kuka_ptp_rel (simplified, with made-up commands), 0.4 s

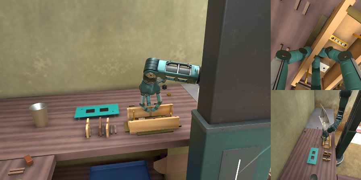R joints -71 -15 113 -42 -83 -111, 236 190 66, 7 -3 -100, -100 -1 -7, 13, tips 0 -19 152, 12 7 150, -11 6 151. Torso joints 837. Base. Camera -621 358 534, 91 -11 -39, -13 -99 -3

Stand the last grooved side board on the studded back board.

PTP_REL {A1 1.76, A2 0.18, A3 -0.19, A4 1.92, A5 1.09, A6 -1.08}
GRIP(0.0)
